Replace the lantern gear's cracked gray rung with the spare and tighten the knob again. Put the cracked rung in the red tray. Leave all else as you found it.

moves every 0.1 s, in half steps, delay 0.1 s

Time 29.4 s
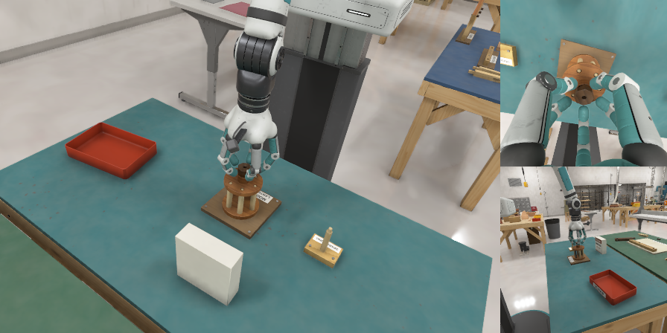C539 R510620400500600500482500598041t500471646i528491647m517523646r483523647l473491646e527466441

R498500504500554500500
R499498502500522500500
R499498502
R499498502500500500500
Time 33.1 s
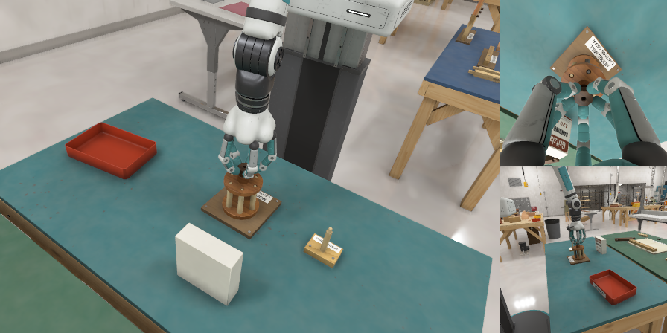C539 R510621400500600500581500441024t500480645i519494646m512517645r488515645l480494645e527466441

R500496504500396500500
R500496504500396500500
R500494504502394501500
R500494504502394501500
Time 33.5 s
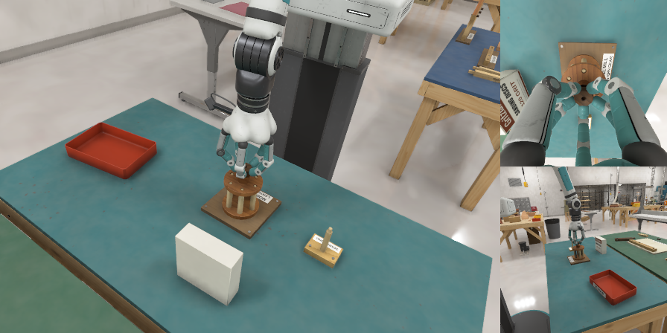C539 R510621400500600500599500515024t500480645i519494646m512517645r488515645l480494645e527466441

R500492504500400500500
R500490504500412500500
R500490504500436500500
R500490504500468500500
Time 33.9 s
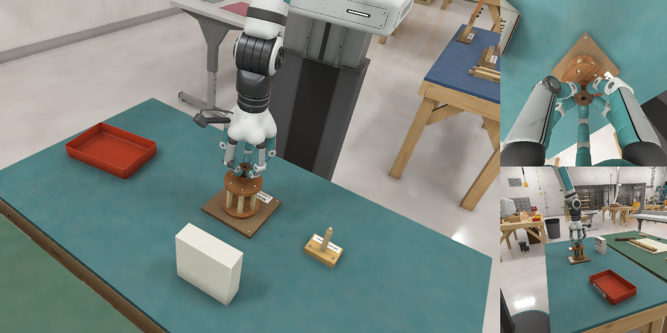C539 R510620400500600500564500577024t500480645i520494646m512517645r489515645l480494645e527465441

hold
hold
R498490504500504500500t500513493i480503489m490487491r512486490l518506490
R498490504500506500500t500505497i492501496m496495497r505494496l507502496
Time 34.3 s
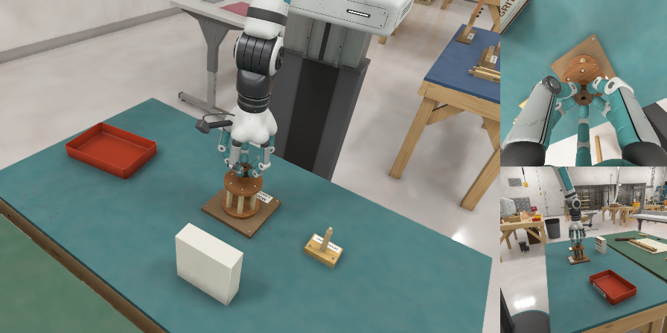C539 R510620400500600500552500586024t500479646i520494646m512517645r489515645l480494645e527465441

R498490504500506500500t500499500i501500500m500501500r499500500l500500499
Rl499500500
R499492502m500501500r500501500
R499494502500506500500t500500499i500500499m500500499r500501499l500500499
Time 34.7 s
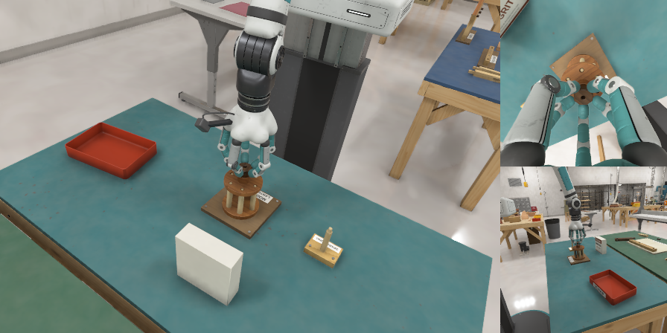C539 R510620400500600500554500584028t500477646i521493646m513518645r487516646l478493646e527465441

R499498502500530500500t500498499i502499499m502502499r499502499l498500499
R499498502498560499500t500497499i503499499r498502499l497499499
R499500502498584499500i503499500m502502500l498499500
R498500504500600500500m501501501r498502501
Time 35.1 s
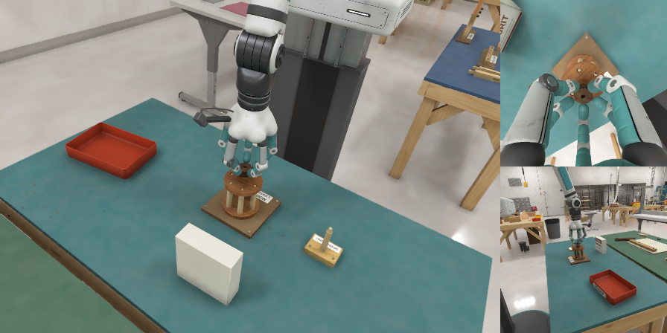C539 R510619400500600500577500564032t500475645i523493645m514520644r486518645l476493645e527465441

R501498503500606500500t500499501i502499501m501501501r498503501l499499501
R501498503500606500500t500499501i502499501m501502501r498503501l498499501
R499498502500606500500t500499501m501502501
R499500502500606500500t500499501r499502501
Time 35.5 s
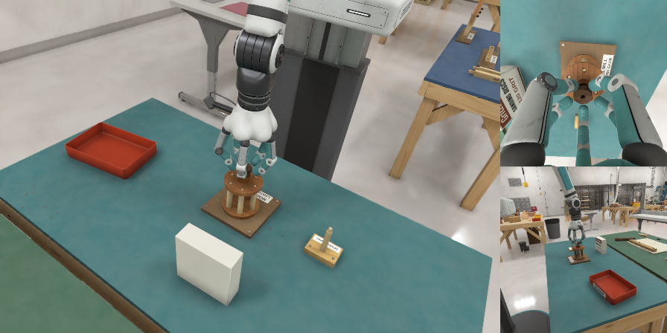C539 R510620400500600500600500491037t500473646i525492646m516521645r484521646l475492646e527465441

R499500502500606500500m501501501l499500501
R499498502500606500500
R499498502498606499500
R498498504498606499500
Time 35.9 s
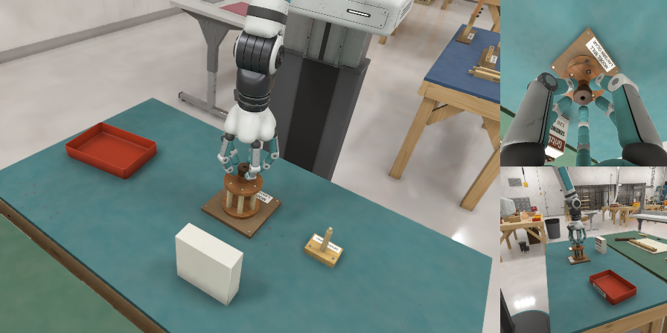C539 R510620400500600501571500429040t500472647i526491646m516522646r484522647l473491647e527465441

R498498504500606500500
R499498502500604500500
R501500503500604500500
R501500503500606500500
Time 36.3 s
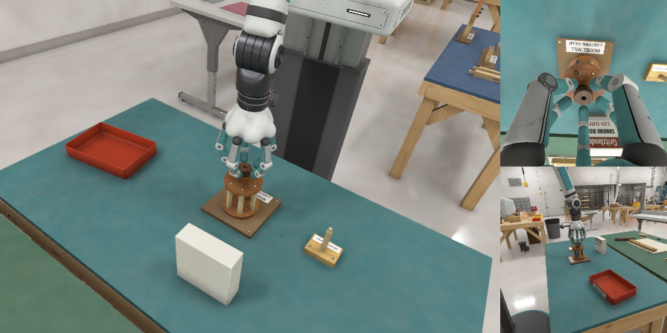C539 R510620400500600500500500400040t500472647i526491646m517522646r484522647l473491647e527465441

R499498502500606500500
R499498502498606499500
R498498504498606499500
R498498504500606500500
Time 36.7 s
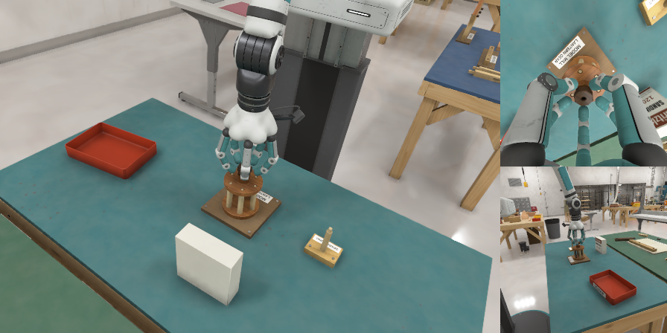C539 R510620400500600500429500430040t500472647i526491646m517522646r484522647l473491647e527465441

R499500502500606500500
R501500503500606500500
R499498502500606500500
R499498502500606500500
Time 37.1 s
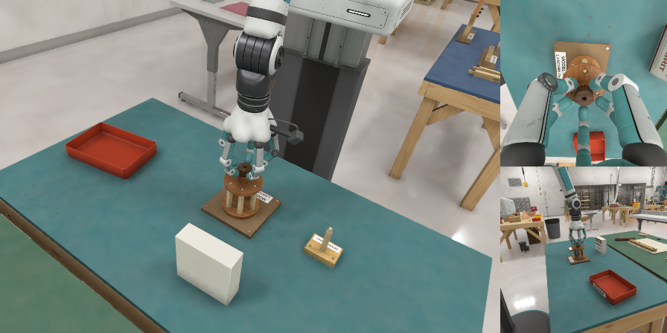C539 R510620400500600500401500511040t500472647i526491646m517522646r484522647l473491647e527465441

R499500502498606499500
R499500502498606499500
R498498504500606500500
R500498504500606500500
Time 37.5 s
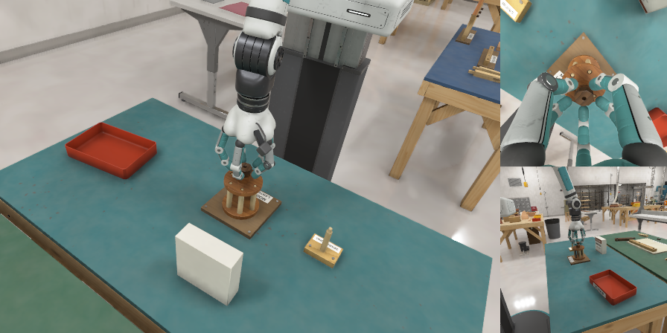C539 R510620400500600500438500579040t500472647i526491646m517522646r484522647l473491647e527466441

R501498503500604500500
R499498502500596500500
R499500502500582500500
R499500502500554500500
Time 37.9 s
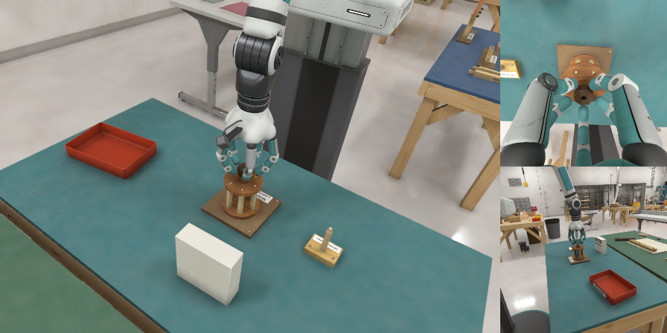C539 R510620400500600500507500600040t500472647i526491646m517522646r484522647l473491647e527466441

R499498502500522500500
hold
hold
R501498503500496500500t500501500r501499500l501500500
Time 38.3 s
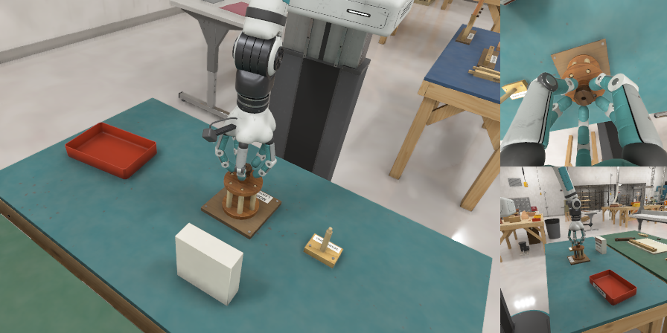C539 R510620400500600500524500597040t500472647i526491646m517522646r484522647l473491647e527466441

R501498503500494500500t500505500i497501500m498497500r503497500l504501500
Rt500506500i496501500m497497500r503496500l505502500
Rt500505500m497496500r503496500l505502500
Ri496502500m497496500r502497500l504501500
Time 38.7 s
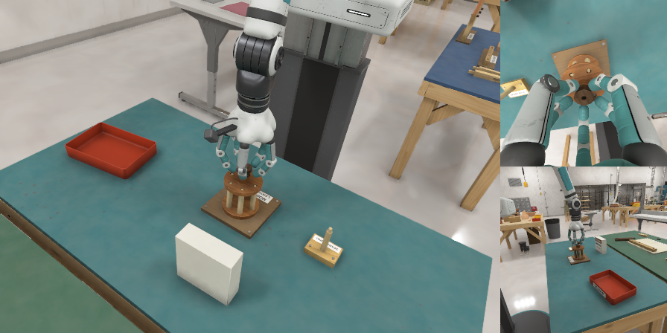C539 R510620400500600500521500598033t500477647i524492646m515520646r486520647l477492647e527466441

R498498504500494500500t500508496i490504495m494491495r507491495l511503495
R498498504500470500500t500513493i484505491m491487491r510486491l516505491
R498498504500440500500t500509495i490503494m495492495r507491494l510503494
R498498504500416500500
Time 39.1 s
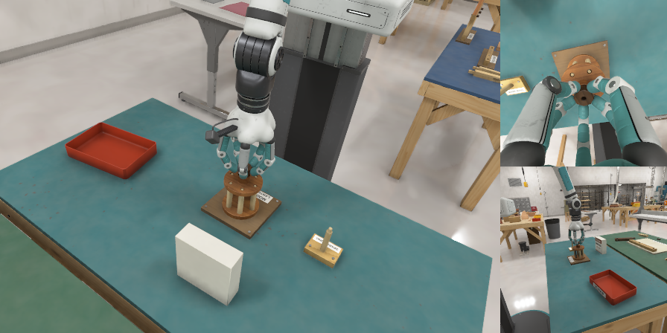C539 R510621400500600500506500600026t500479646i521493645m512517645r488517646l481494645e527466441

R501496503500402500500t500510494i488504493m494491494r508489492l511504493
R499496502500396500500t500513493i485505491m492488492r510487490l514505491
R499496502498394499500t500516492i480506489m489485489r512484488l518506489
R499496502498394499500t500518490i477507486m486481486r515480485l522506486
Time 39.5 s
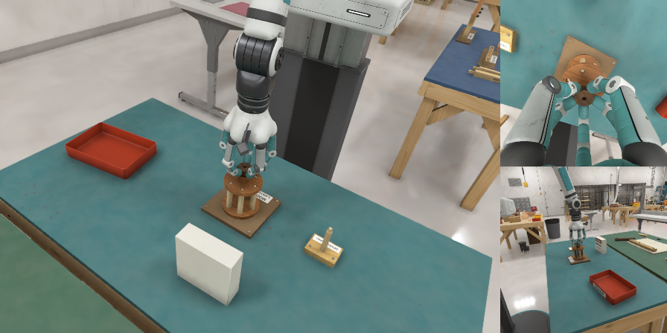C539 R510621400500600500438500578025t500479646i521493645m512517645r488517645l482494645e527466441

R499496502500394500500t500519489i476508485m486480485r515479484l523506485
R499496502500394500500t500518490m487481486r515480485l522506486
R501496503500394500500i478507486r515481485
R501496503500394500500t500517490m487482486
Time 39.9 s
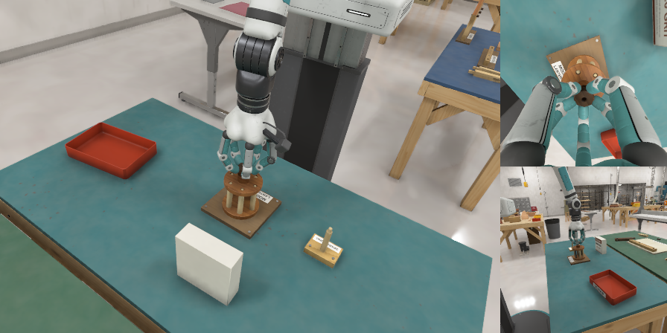C539 R510621400500600500402500520025t500480646i520493645m512516645r488516645l482495645e527466441

R499498502500394500500i479507487m487482487l521505487
R499498502500394500500t500516491r514482486l520504488
R501498503500394500500
R501498503500394500500
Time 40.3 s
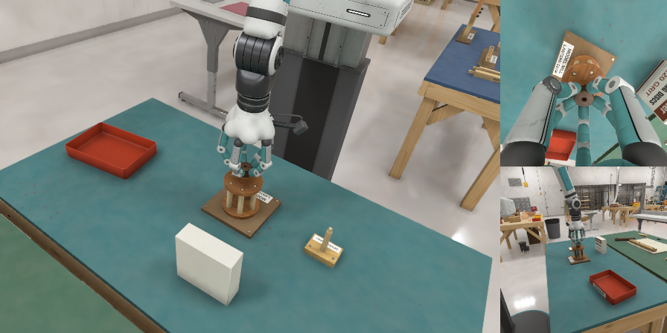C539 R510620400500600500423500437025t500480646i520493645m512517645r488516645l482495645e527466441

R501498503500394500500m488483488
R501498503500394500500
R501498503500394500500
R501498503500394500500
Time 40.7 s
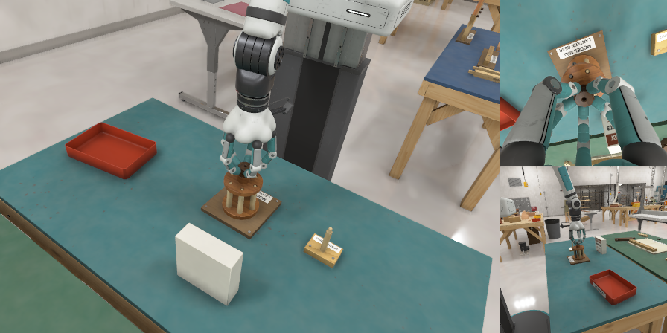C539 R510620400500600500481500402025t500480646i520493645m512517645r488516645l482495645e527465441

R501498503500394500500
R501498503500394500500
R501498503500394500500
R501498503500394500500
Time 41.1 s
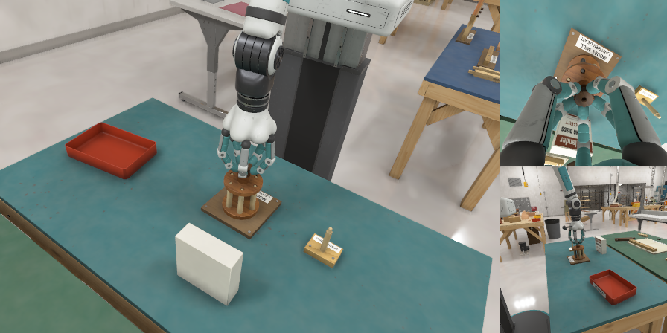C539 R510620400500600500564500423025t500480646i520493645m512516645r488516645l482495645e527465441

R501498503502394501500i480508487r515483486l520503488
R500498504502394501500
R500498504500394500500
R500498504500394500500
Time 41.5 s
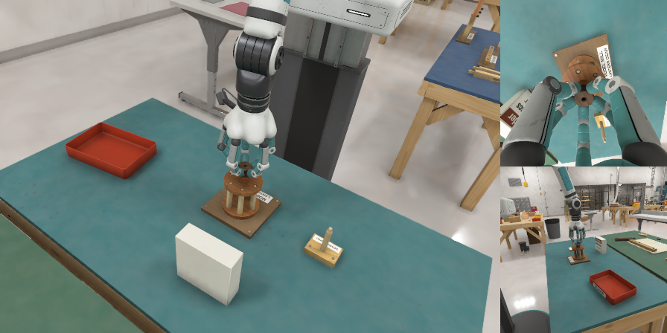C539 R510620400500600500600500492025t500480646i520493645m512516645r488516645l482494645e527465441

R500496504500394500500
R500496504501396498500
R500494504501404498500
R500494504500418500500
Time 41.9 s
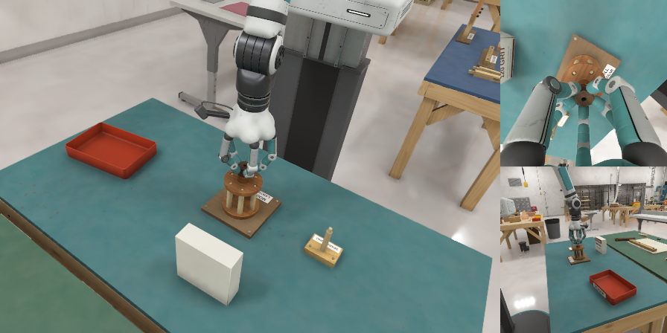C539 R510620400500600500582500557025t500480646i520493645m512516645r488516645l482494645e527465441

R500496504500446500500
R500496504500478500500
hold
hold
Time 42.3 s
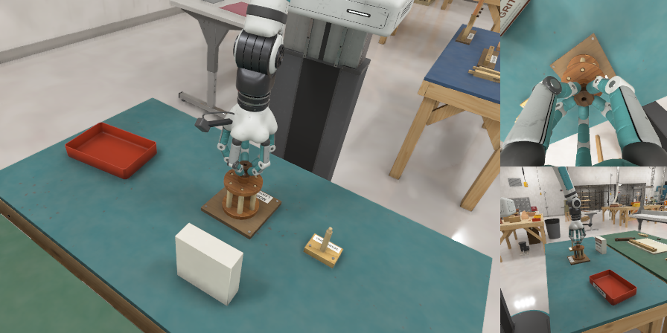C539 R510619400500600500552500585025t500480646i520493645m512516645r488516645l482494645e527465441

R498484504
R495468502500504500500
R476462500498510499500t500514492i482507489m489486490r513485489l517502491
R452466498500514500500t500511494i486506492m492489493r511489492l513500494
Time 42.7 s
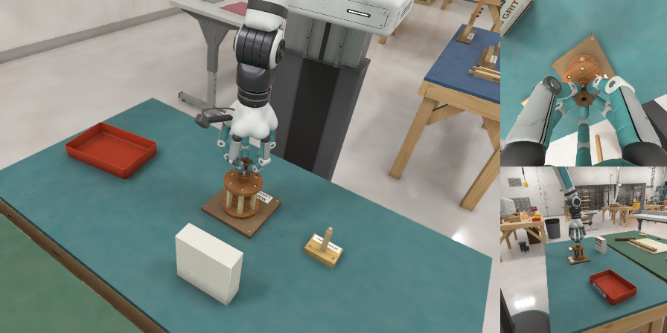C539 R509615400500600500553500585025t500480646i520493645m512516645r488516645l482494645e527462444

R425482492500516500500
R405498488500516500500t500512494l513501493
R398512489500518500500l514502493
R398518489500518500500
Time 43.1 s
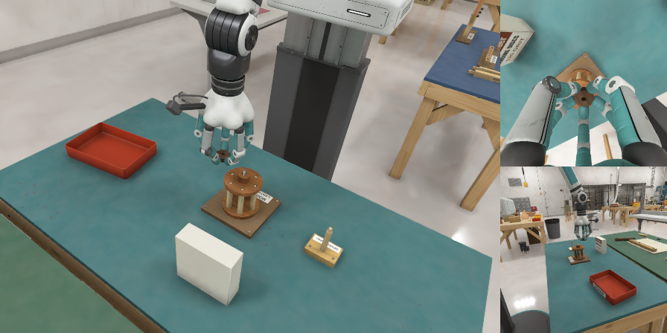C539 R495613398500600500562500579025t500479646i520493645m512517645r488517645l482494645e521463446

R404530489500520500500t500514493i484507491m491488492r512487491l515502492
R408542489499520502500t500513493i485507492m492489493r511488491l514501493
R418558492499520502500i484507491m491488492r511487491l515502492
R431572493499522502500t500515491i482507489m490486490r513485488l517503490
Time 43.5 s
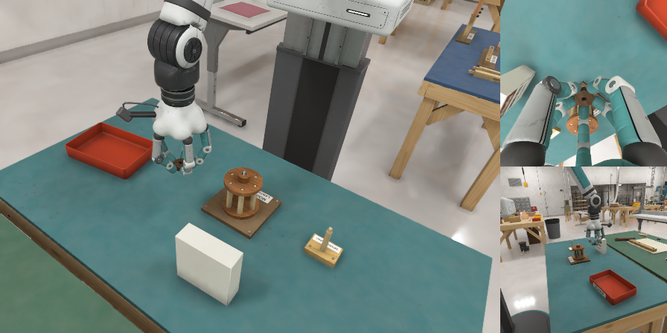C539 R472621395500600500574499568025t500479646i520493645m512517645r488517645l482494645e506478444

R447584496499522502500t500517491i480508488m488484489r514483487l519503489
R464590497499520502500t500517490i479508486m488483488r515482486l520504488
R481588498499516502500t500518489i477509485m487482487r515481485l521504487
R493576501499512502500
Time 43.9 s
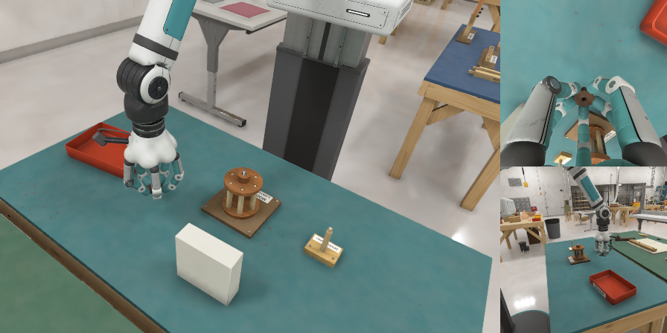C539 R461640394500600501583499555025t500480646i520493645m512517645r488516645l482494645e499497440

R499552502r516481485
R501530503t500516491i480508488m489484489r514484487l519503490
R502512501t500514492i482507489m490485490r513485489l517502491
Rt500513493i484507490m491487491r512487490l515501492
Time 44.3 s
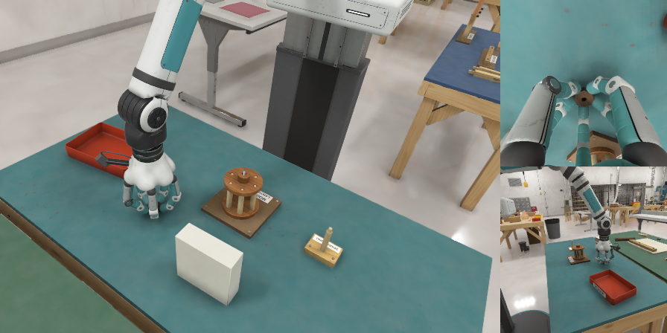C539 R461650394500600501585500552025t500480645i520493645m512517645r488517645l482494645e498504439

Rt500515491i481508488m489485489r514484488l518502490
Rt500517490i478509486m487482487r515482486l520503488
Rt500514492i482507489m489485490r513485489l517503490
R501500503t500505498i494502497m496495497r505495497l506501497
Rt500499500i501500500m500500501r500501500l499500500
Rm500501500
R501500503t500499500m500501500r499500500l499499500
Rt500499500i501500500m500501500r499500500
Rt500497500i503499500m502502500r498502500l497499500
